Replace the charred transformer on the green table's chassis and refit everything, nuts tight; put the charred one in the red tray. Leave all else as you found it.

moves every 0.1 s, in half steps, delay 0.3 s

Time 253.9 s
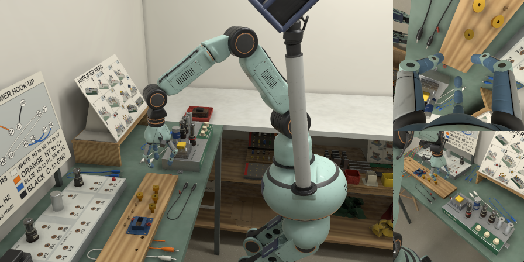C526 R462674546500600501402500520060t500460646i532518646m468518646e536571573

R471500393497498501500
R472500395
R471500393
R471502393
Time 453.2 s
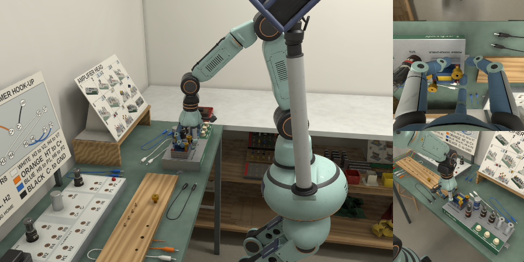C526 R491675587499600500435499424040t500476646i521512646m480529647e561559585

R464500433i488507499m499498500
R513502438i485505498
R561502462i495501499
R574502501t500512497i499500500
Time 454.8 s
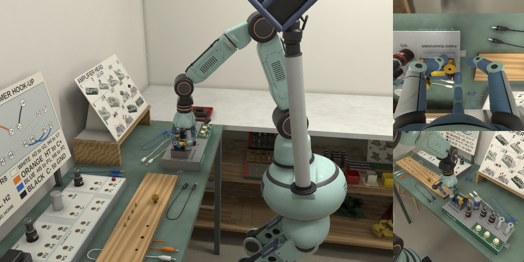C526 R488675582500600500434500424035t500472648i521512646m478512647e556560584

Rt500499500m500496499
Rm500499500
hold
R497500503
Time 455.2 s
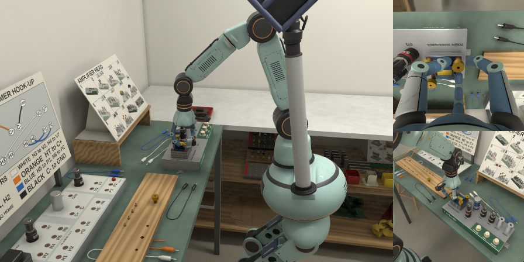C526 R486675587500600500434500425034t500476646i522512646m478513647e556560585

R479500512
R467498514
R482500477
R511500441
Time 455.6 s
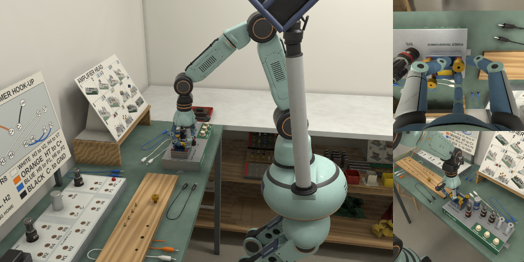C526 R484675588500600500434500425034t500475646i522513646m478512647e555561586

R549500460
R566500499t500511498
R540500547t500507498
R502500573t500502499
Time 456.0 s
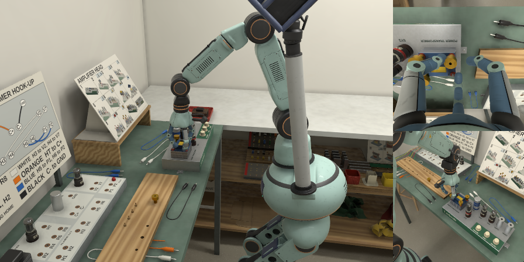C526 R484675582500600500434500425041t500466649i522513647m478512647e554561585

R462502555t500499500m503490498
R435502517m504488497
R440500467m501496500
R463500435i488507499m499498500
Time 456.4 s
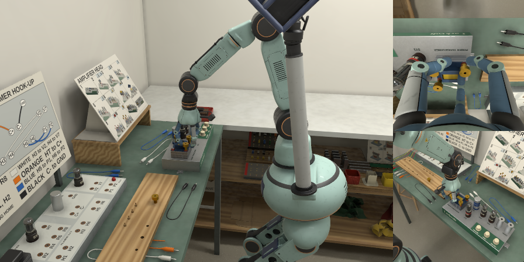C526 R489675591500600500434499425037t500476646i522513647m476517648e560559586

R515502439i485505498
R563502463i496501499m500501500
R575502499t500512497
R548500546t500508498
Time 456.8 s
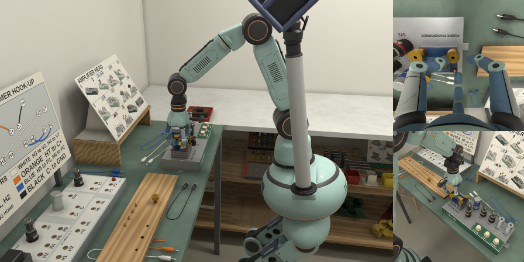C526 R480675585500600501435500424040t500468648i523513647m479512646e552562585

R497502569t500502500i501499501
R459502563m501489499
R439502519m502486498
R438500468t500499500i496501499m500495499
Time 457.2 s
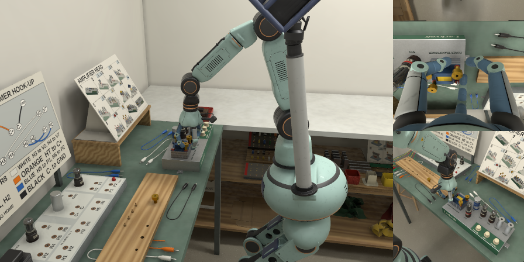C526 R491675587499600500435499424040t500476646i521513646m480529647e561559585

R469500438i487506498
R516502435i485504497
R559500467i496501499m500500501
R575500499t500513497i500500501
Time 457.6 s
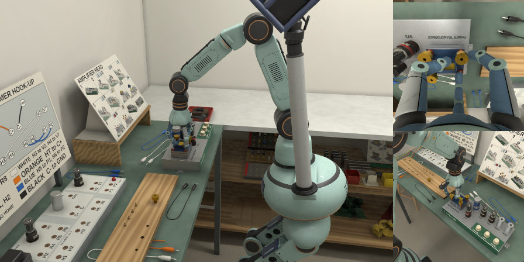C526 R480675587500600500434500425037t500475647i527511648m479512646e552562586

R542500543t500508498i502500501
R501502571t500502499m501498499
R461502557t500499501m500490499
R436502521t500499501m503487498
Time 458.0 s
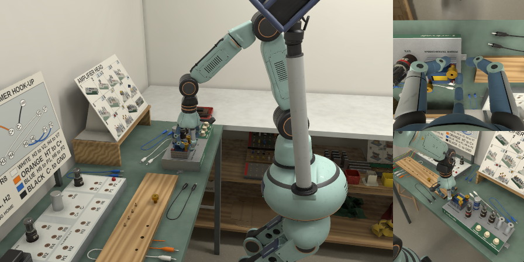C526 R491675584499600500435500424037t500475646i521513647m477520648e559559585

R441500469m501495499
R465500436i487506499m499498500
R515502439i485504497
R561502462i496500499
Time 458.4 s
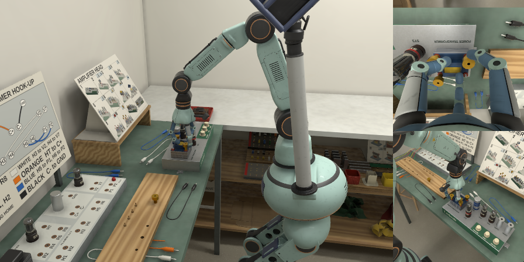C526 R482675589500600500434500425040t500475647i533509648m479513646e553562586

R573502498t500512497
R548500546i502499500
R497500569t500501499i501500500
R459502563t500499500m501489499
